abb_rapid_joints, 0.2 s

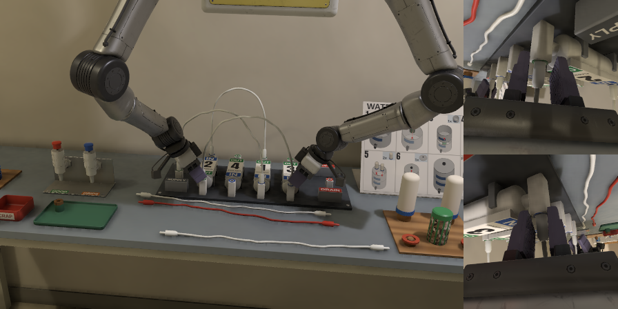R joints -14 35 -59 98 18 -29 -21, 127 -104 71, 15 52 -84, -96 27 0, 19. L joints -38 23 -17 98 45 -35 -68, 123 194 69, 24 -48 -84, 90 45 0, 28. Torso joints 633. Base. Camera -1172 -33 678, 92 9 -38, 11 -99 2
T_ROB_R: MoveAbsJ [-14.2,35.4,-59.1,97.7,18.2,-28.8,-21.4], vmax, fine, tool0;
T_ROB_R: g_MoveTo 18.9;
T_ROB_L: MoveAbsJ [-37.9,22.6,-16.9,97.7,45.3,-35.1,-68.2], vmax, fine, tool0;
T_ROB_L: g_MoveTo 28.0;
Set_torso [632.8];
Set_base [0.0,0.0,0.0];

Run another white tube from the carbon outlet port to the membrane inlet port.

T_ROB_R: MoveAbsJ [-14.2,35.4,-59.2,97.7,18.2,-28.8,-21.4], vmax, fine, tool0;
T_ROB_R: g_MoveTo 27.7;
T_ROB_L: MoveAbsJ [-37.9,22.6,-16.9,97.6,45.3,-35.0,-68.3], vmax, fine, tool0;
T_ROB_L: g_MoveTo 28.1;
Set_base [0.1,-0.1,0.0];
